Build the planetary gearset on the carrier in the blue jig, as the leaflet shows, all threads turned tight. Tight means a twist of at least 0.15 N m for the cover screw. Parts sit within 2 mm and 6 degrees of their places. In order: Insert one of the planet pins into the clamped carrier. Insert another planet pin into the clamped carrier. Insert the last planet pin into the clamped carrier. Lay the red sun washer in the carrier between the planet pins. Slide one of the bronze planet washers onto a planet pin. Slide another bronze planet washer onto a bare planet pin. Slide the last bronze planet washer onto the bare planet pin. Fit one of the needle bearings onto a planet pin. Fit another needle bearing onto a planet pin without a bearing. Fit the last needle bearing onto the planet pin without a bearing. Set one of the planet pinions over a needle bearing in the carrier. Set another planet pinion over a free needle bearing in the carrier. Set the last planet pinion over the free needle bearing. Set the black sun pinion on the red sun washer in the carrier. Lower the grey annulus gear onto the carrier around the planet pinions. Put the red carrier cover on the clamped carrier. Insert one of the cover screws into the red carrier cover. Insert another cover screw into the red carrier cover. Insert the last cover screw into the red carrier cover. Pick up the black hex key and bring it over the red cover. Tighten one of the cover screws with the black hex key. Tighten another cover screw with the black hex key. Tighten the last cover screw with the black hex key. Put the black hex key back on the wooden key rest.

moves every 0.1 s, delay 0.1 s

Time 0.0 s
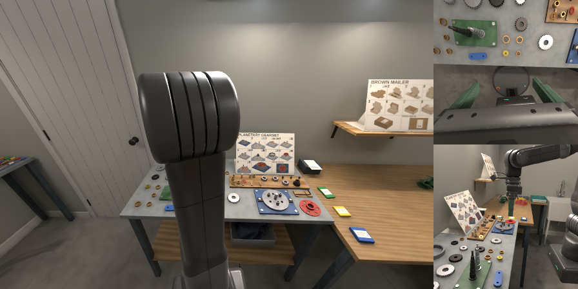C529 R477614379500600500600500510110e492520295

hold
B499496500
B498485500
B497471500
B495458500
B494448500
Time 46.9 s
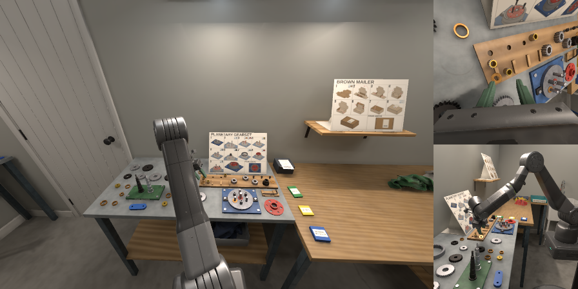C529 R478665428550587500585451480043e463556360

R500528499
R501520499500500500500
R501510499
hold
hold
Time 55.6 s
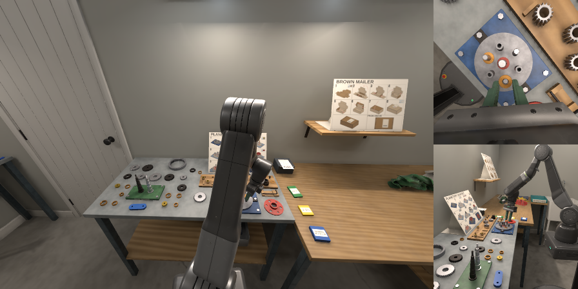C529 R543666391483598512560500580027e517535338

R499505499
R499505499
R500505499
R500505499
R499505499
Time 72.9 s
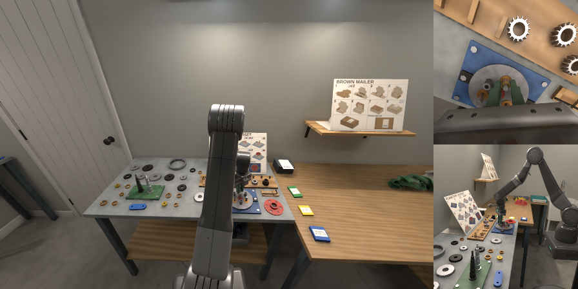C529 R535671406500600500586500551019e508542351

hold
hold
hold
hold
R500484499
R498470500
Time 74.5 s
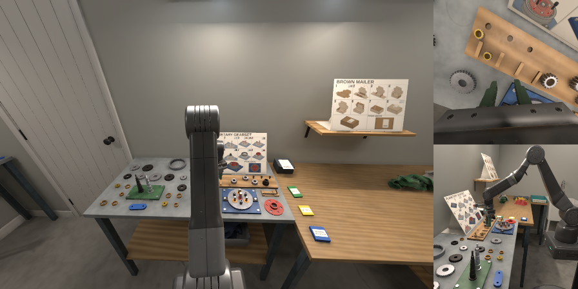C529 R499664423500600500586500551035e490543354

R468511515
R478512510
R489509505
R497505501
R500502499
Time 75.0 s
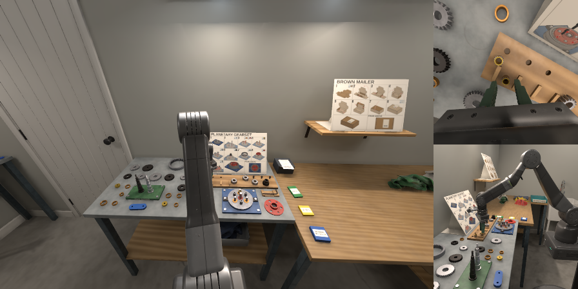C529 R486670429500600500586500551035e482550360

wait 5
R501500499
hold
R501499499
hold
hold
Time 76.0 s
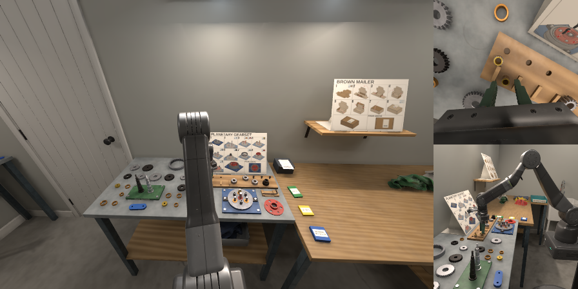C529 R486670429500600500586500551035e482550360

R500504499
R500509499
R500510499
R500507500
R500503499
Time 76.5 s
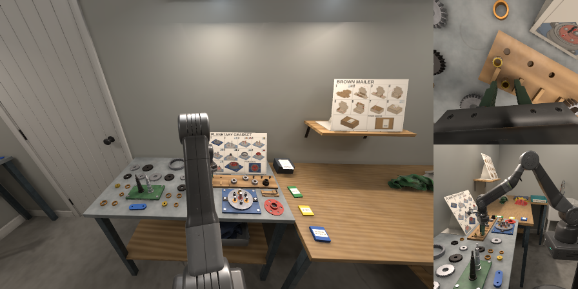C529 R486674429500600500586500551035e482552362

hold
hold
R500500499500500500476
hold
hold
hold
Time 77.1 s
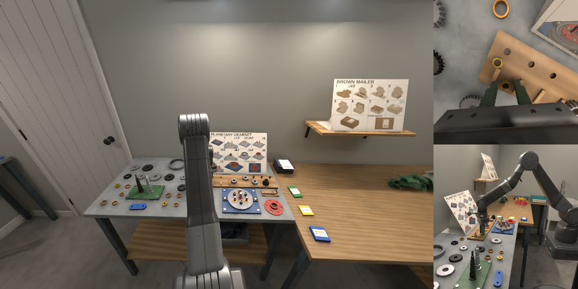C529 R486675429500600500586500551035e482552362

hold
hold
hold
hold
R501484499
R503469497
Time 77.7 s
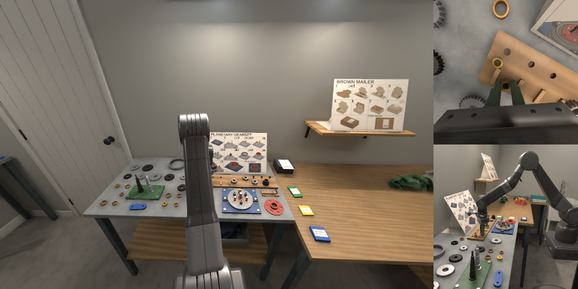C529 R486674429500600500586500551019e482552362

R513467487
R524475476
R531483470
R534489467
R536493466
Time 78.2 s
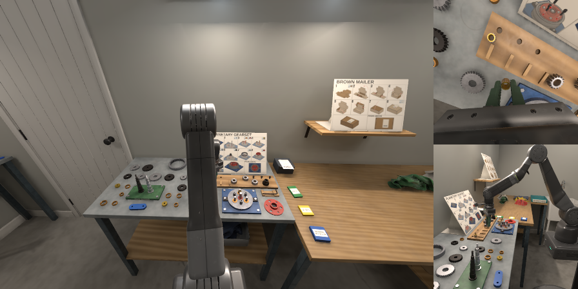C529 R497661419500600500586500551019e488542351

R536493466
R535493466500500499500
R535493466
R535494466
R533497468
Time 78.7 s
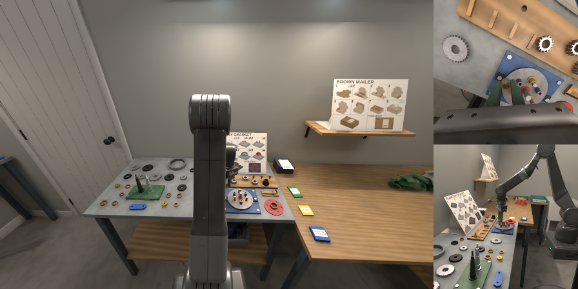C529 R517657401500600501586500551019e497533339

R524506476
R514514485
R506513494
R502507498
R500503499
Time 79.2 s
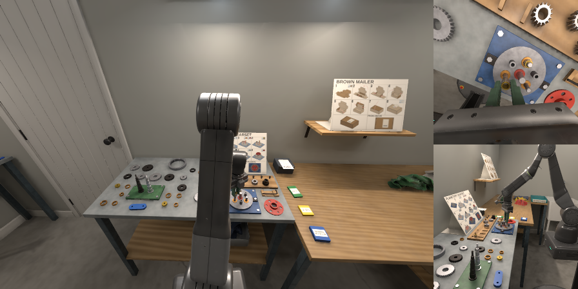C529 R526662392500600500586500551019e502532337

R499501499
hold
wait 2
R500500499
R500502499
R499503499
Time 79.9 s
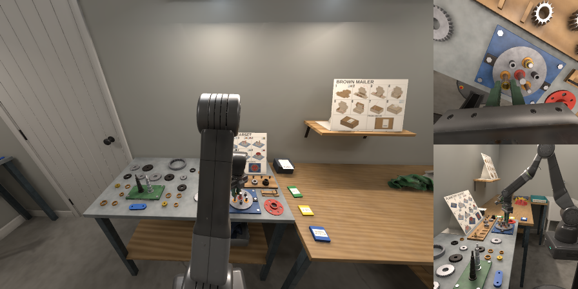C529 R526663392500600500586500551019e503533338

R499504499
R500505499
R500505499
R500505499
R499505499
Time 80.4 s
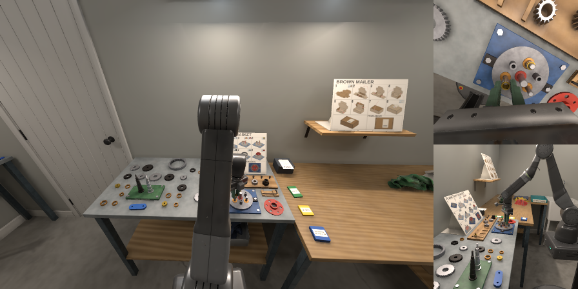C529 R526666392500600500586500551019e503534340

R499505499
R500505499
R500504499
R500504499
R500505499
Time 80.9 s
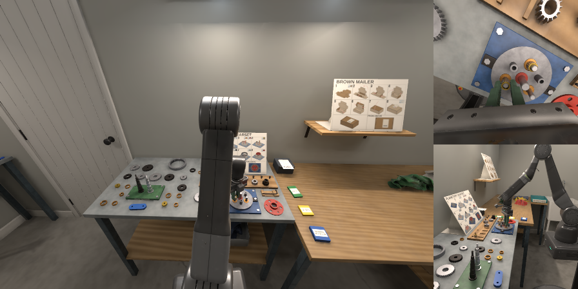C529 R526669392500600500586500551019e503535342

R500505499
R499505499500500500510
R499503499500500500507
hold
R500500499
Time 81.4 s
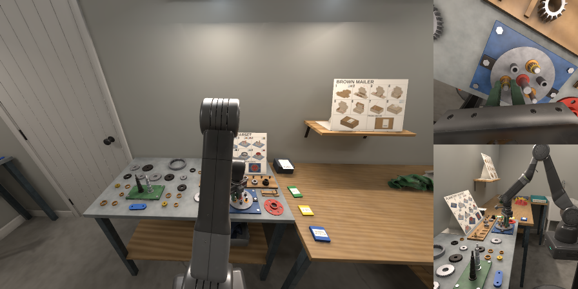C529 R526671392500600500586500551019e503537344

hold
hold
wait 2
R500483499
R498468501
R489467509
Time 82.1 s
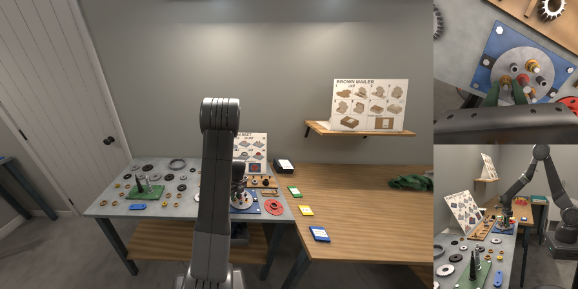C529 R526669392500600500586500551026e503535342

R478475519500500500509
R470489528
R466501532
R464507534
R464507533
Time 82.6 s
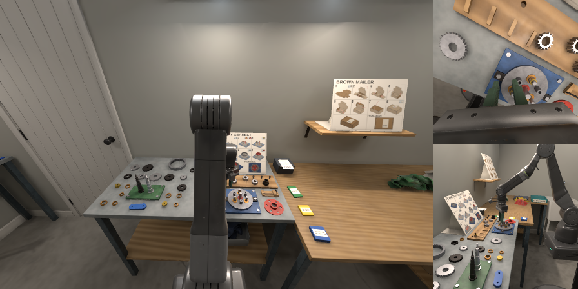C529 R514659404501600500586500551026e497534341

R465507533
R465507533
R464507533
R464506534
R465506533
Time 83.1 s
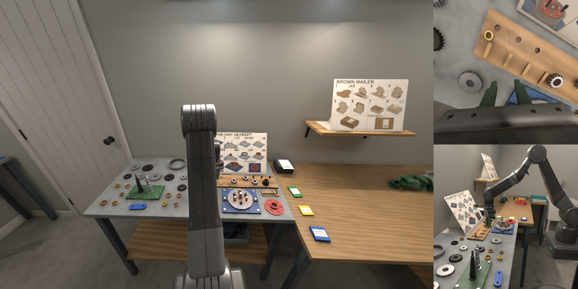C529 R494663422501600500586500551035e487543353

R466507531
R473510525
R482512518
R491510509
R497505502
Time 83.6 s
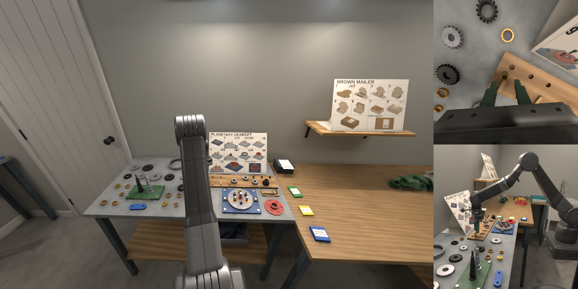C529 R479668438501600500586500551035e478554363

R501502499
hold
hold
R500500499
hold
hold
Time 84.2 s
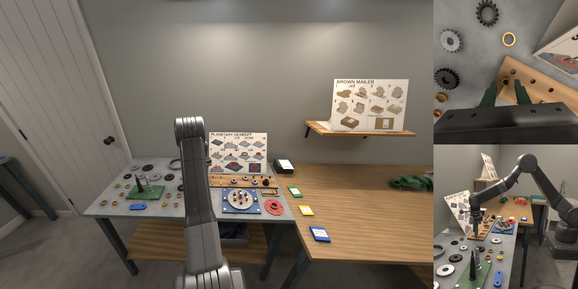C529 R478670438500600500586500551035e478556364

R500504499
R501508499
R501509499
R501507499
R500504499
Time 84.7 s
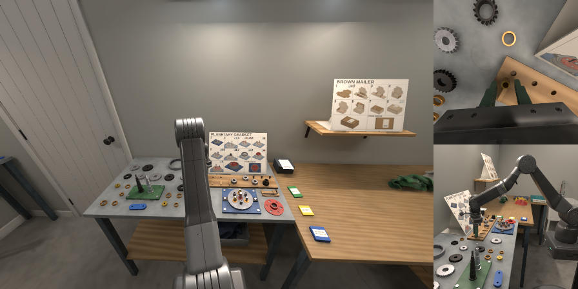C529 R478674438500600500586500551035e478557366

hold
hold
R500499499500500501476
hold
hold
hold
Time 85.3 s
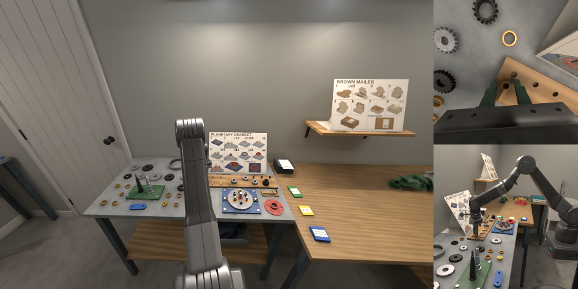C529 R478675438500600500586500551035e478558366

hold
hold
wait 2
R502484498
R506469495
R518468486
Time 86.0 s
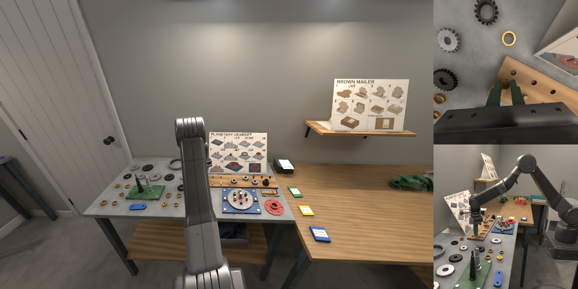C529 R479670438500600500586500551019e478556365

R530476477
R538485472
R540491471
R541494470
R541494470
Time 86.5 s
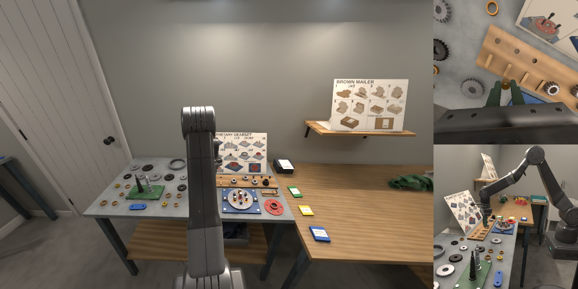C529 R499660424499600500586501551019e489543352

R541493469
R541493470500499499500
R541494470
R541494470
R540494469
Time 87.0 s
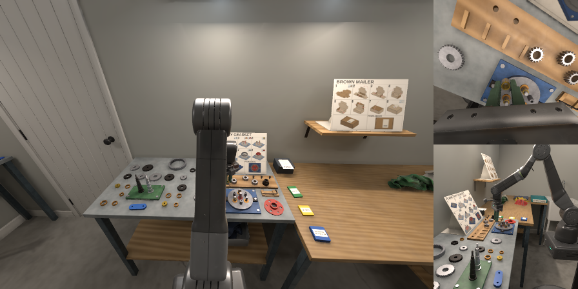C529 R519658409500600500586500552019e498537345

R540494469
R539496470
R537499473
R526509480
R515517488
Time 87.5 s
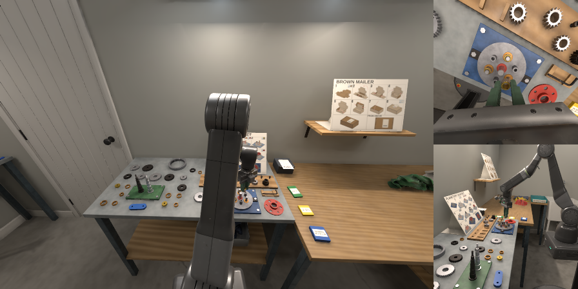C529 R540656394499600501586500552019e508532336

R506515495
R501507498
R499502499
R499500499
R499500499
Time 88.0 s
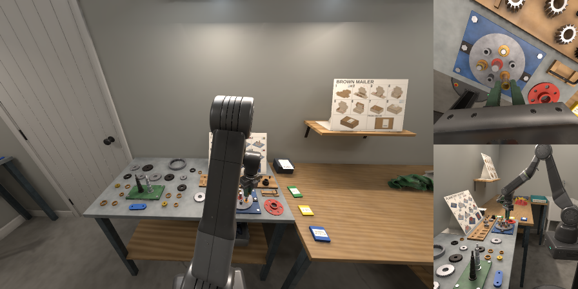C529 R543662392500600500586500552019e511534339

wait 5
R499499499
hold
hold
hold
R499500499
R499502499500501500500
R499503499
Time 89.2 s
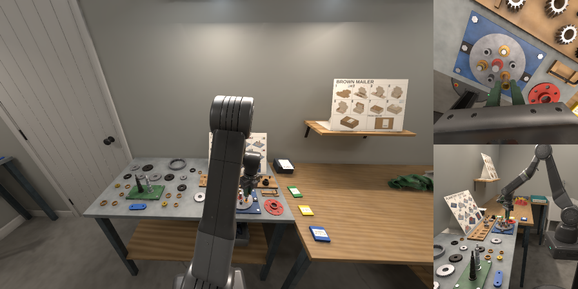C529 R542662392500600500586500552019e511534339

R500504499
R500505499
R499505499
R499505499
R499505499
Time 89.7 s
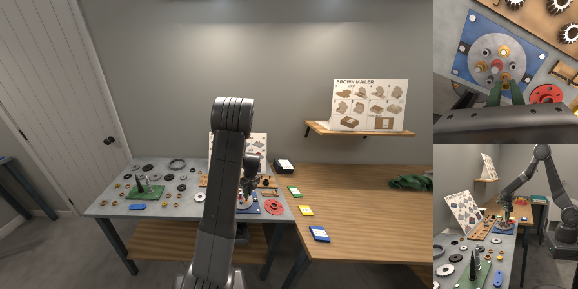C529 R542665392500600500586500551019e511536341

R500505499
R500504499
R500504499
R499505499
R499505499
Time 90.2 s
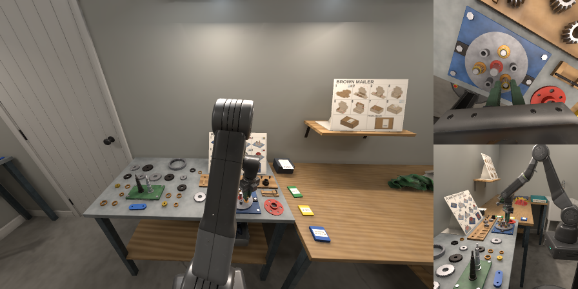C529 R542668392500600500586500551019e512537343

R499505499
R500505499500500500510
R500503499500500500509
hold
hold
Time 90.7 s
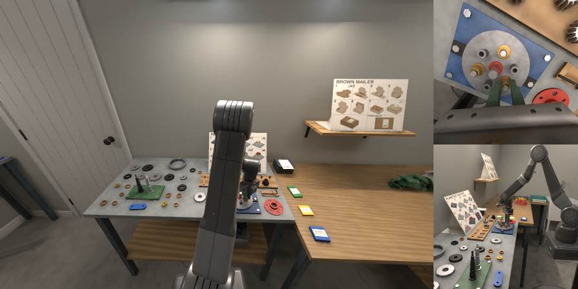C529 R542671392500600500586500551023e512538345

hold
hold
R499484499
R499470501
R495468511500503500500
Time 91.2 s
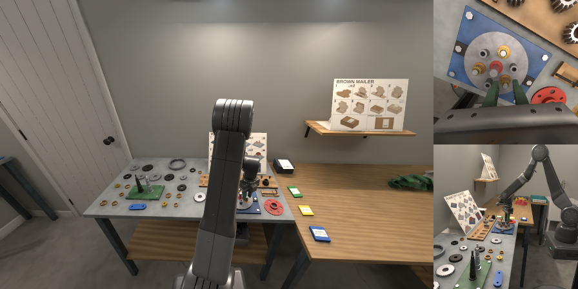C529 R542666392500600500586500551028e512537343

R490476525500506500529
R487490537500509500500
R485504542500511500500
R485511544500511500500
R485511544500511500500
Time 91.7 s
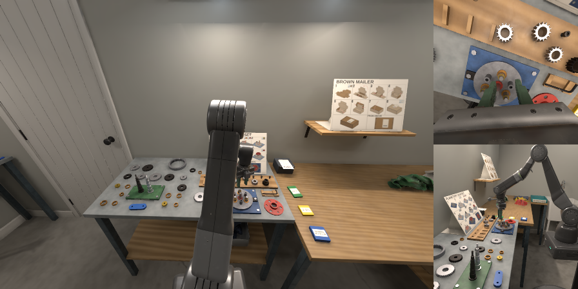C529 R536660409500600500593500537049e508538346

R484510544500511500500
R485511542501510500500
R489514533501508500500
R492515521501506500500
R496511510
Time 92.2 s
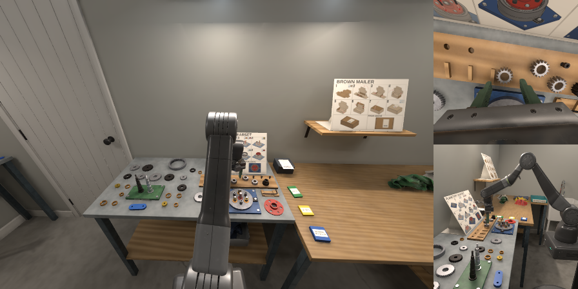C529 R529668431500600499598500520057e505551361

R499505502
R500502499
R500501499500500500500
hold
hold
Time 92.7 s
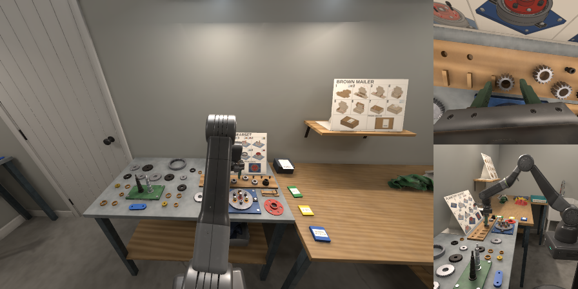C529 R529670433500600500598500518057e504554364

hold
R499503498
R499508498
R500509499
R500507499
R500504499
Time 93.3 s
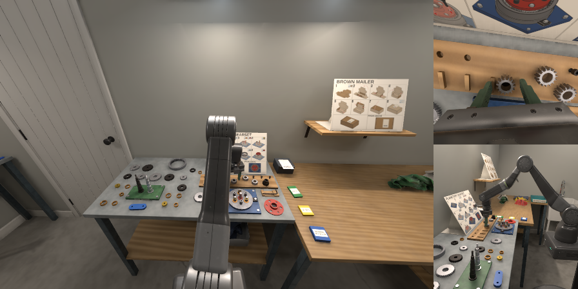C529 R529674432500600500598500518057e505555365

hold
hold
R499499499500500500475
hold
hold
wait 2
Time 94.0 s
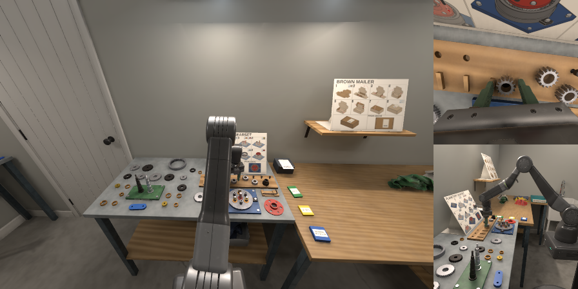C529 R529675432500600500598500518042e505556366

hold
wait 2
R501482496501501500500
R502466490501502500500
R505464474500505500500
R508472459500509500500
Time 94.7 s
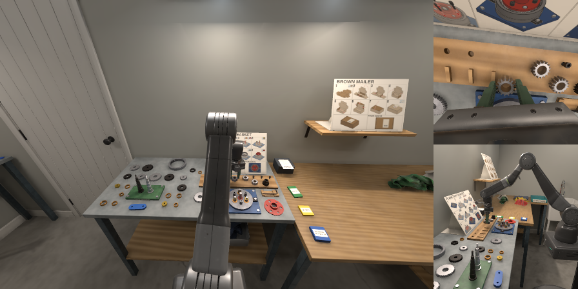C529 R530664427500600500599500514041e505548358

R511478452500511500500
R510486452499511500500
R507503465499508500500
R504517481500504500500
R502516493500502500500
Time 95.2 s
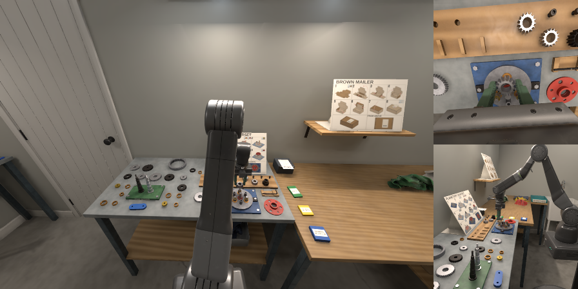C529 R535662408500600501600500498041e507539347

R500508497
R499502499
R499500499
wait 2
R500500499
R500502499
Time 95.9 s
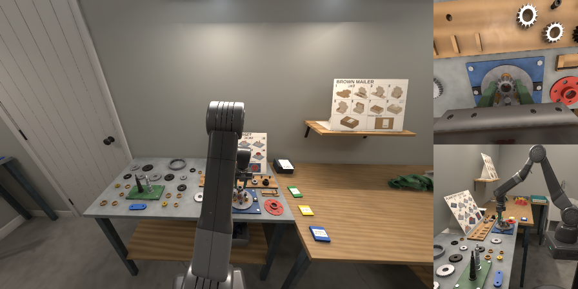C529 R535664407500600500600500498041e507539348

R499503499499500500500
R499504499
R500504500
R500504499
R499505499
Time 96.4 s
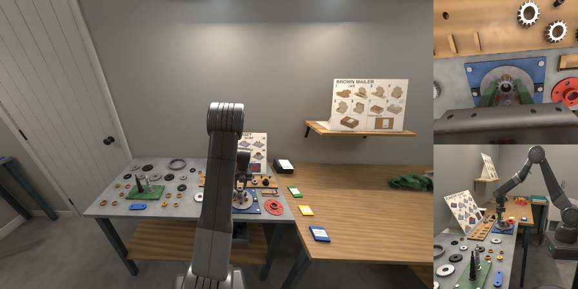C529 R535667407500600499600500498041e507541350

R499505499
R500505499
R500504499
R499504499
R499504499501500500510
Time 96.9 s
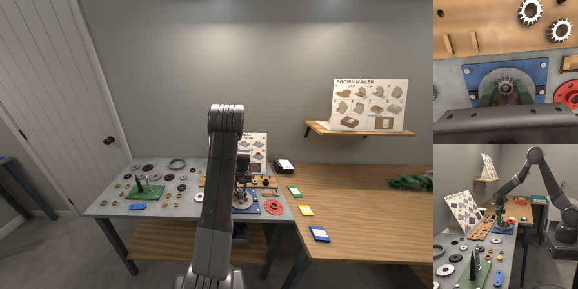C529 R535670407500600499600500498041e508542351

hold
hold
R500500499
hold
hold
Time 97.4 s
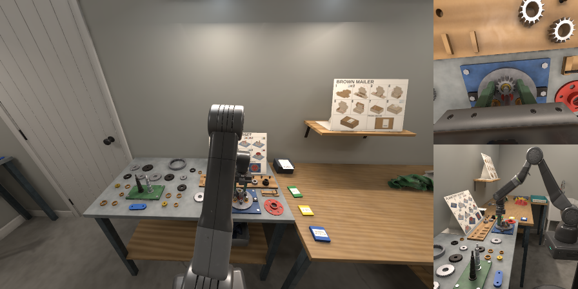C529 R535671407500600500600500498051e508543352

hold
hold
R499483499
R502469501500499499506
R513470509500496499500
R526482519500493500500
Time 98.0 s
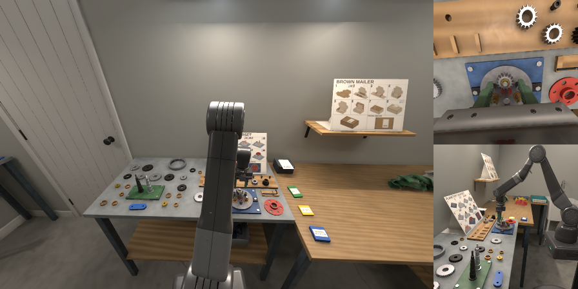C529 R537661409501600500600499500051e508539348

R534498526500491501500
R538508528500489500500
R539513528500489500500
R537513527500489500500
R530514522500491499500
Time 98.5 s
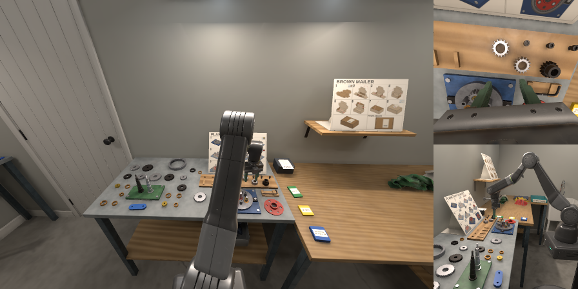C529 R557665424499600499598501520057e519552359

R520515515501494499500
R509511507
R503505501
R500502499
R499501499
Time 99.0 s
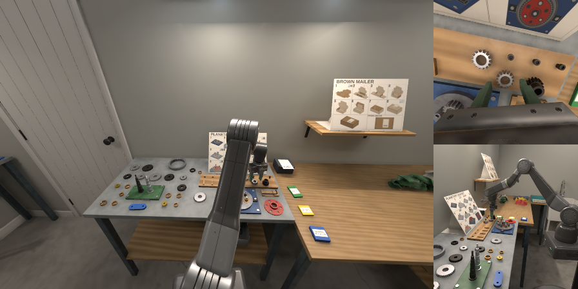C529 R563670428500600500597500525057e523558364

hold
hold
R499503499
R498508499
R498509499
R499507498
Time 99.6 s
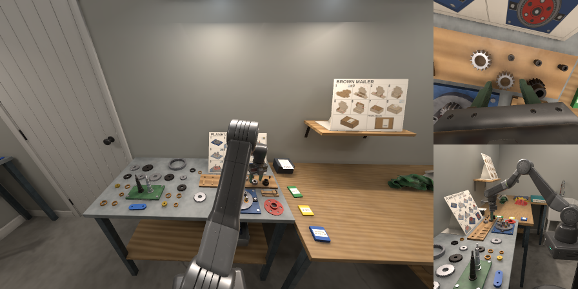C529 R563673428500600500597500525057e523559365

hold
R500500499
R499499500500500500475
hold
R499499499
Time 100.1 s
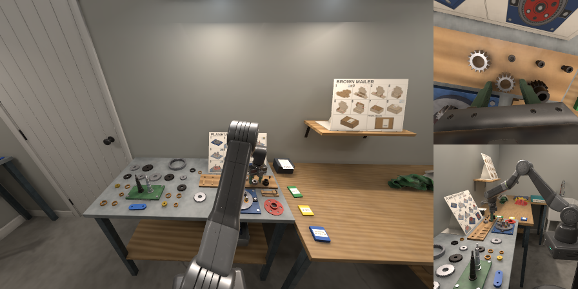C529 R563675428500600500597500525057e523560365

hold
hold
hold
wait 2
R498483496500498500500
R495468492500496500500
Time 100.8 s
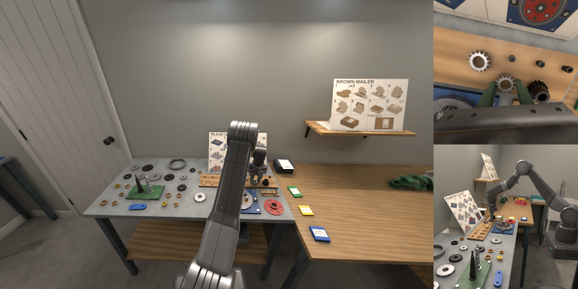C529 R563674428500600500597500525041e523560365

R490468482500490500500
R485478473500485500500
R483486469500482500500
R483490468500482500500
R483491468500482500500
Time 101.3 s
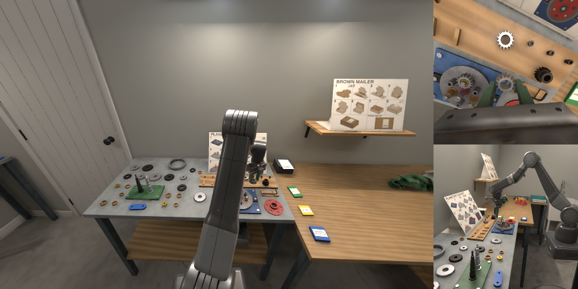C529 R556662416500600500587500548041e519547355

R482491469500482500500
R482491469500482500500
R483492468500482500500
R483494468499482500500
R484499470499483500500
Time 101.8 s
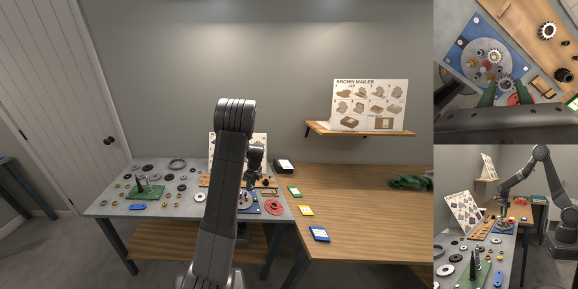C529 R546657398500600500563500578041e512535340

R488510479500488500500
R493519488500493500500
R497516494
R499507498
R500502499
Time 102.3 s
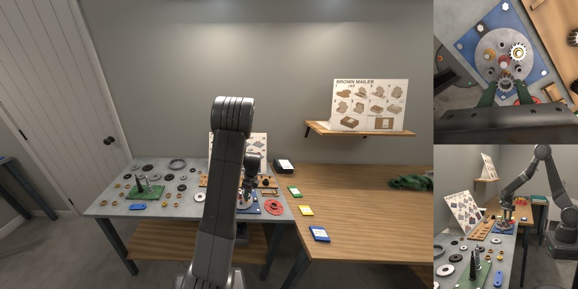C529 R543664391500600499553500585041e511535340

hold
hold
R499499499
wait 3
R500501499
R500502499
R499504499501500500500
